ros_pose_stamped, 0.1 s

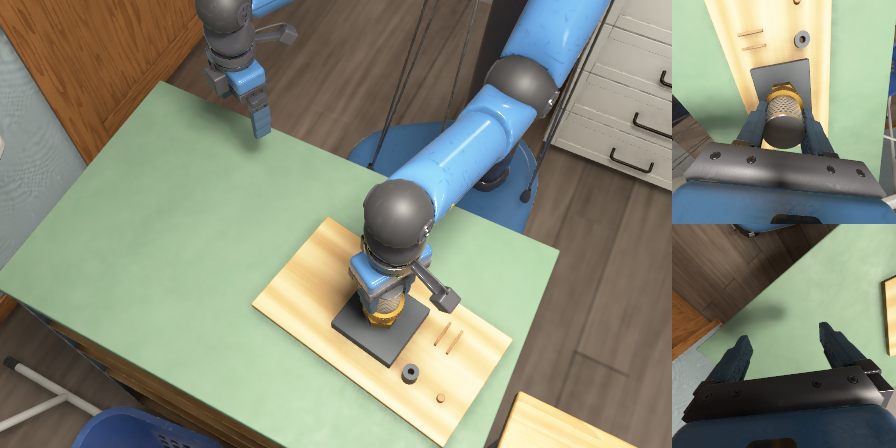R 544 -39 121, 0 0 -100, 0 100 0, 94. L 561 358 132, 0 0 -100, 100 -6 0, 46. Camera 813 594 957, -28 -39 -88, -81 59 0
right_pose: {position: {x: 0.5437, y: -0.0387, z: 0.1209}, orientation: {x: 0.000, y: -1.000, z: 0.000, w: 0.000}}
right_gripper: {position: 0.0940}
left_pose: {position: {x: 0.5610, y: 0.3583, z: 0.1318}, orientation: {x: 0.729, y: 0.684, z: 0.001, w: 0.000}}
left_gripper: {position: 0.0461}

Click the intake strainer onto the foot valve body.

right_pose: {position: {x: 0.5434, y: -0.0387, z: 0.1214}, orientation: {x: 0.000, y: -1.000, z: 0.000, w: 0.000}}
left_pose: {position: {x: 0.5610, y: 0.3575, z: 0.1344}, orientation: {x: 0.730, y: 0.684, z: -0.001, w: -0.001}}
left_gripper: {position: 0.0363}
